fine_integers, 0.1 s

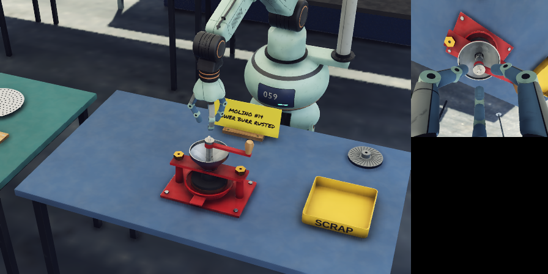R 609 -74 1045, -1 -1 -100, 0 100 -1, 44, tips 0 -30 146, 26 15 146, -26 15 147. Base. Camera 2041 475 2047, -77 -30 -57, -36 93 0
60906,-7401,104482,-64,-31305,93,4388,0,-2969,14626,2617,1493,14645,-2599,1496,14665,0,0,0

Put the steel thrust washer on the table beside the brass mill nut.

62367,-6721,102382,-54,-31362,50,4453,0,-2936,14614,2632,1545,14658,-2608,1502,14660,-9,0,0
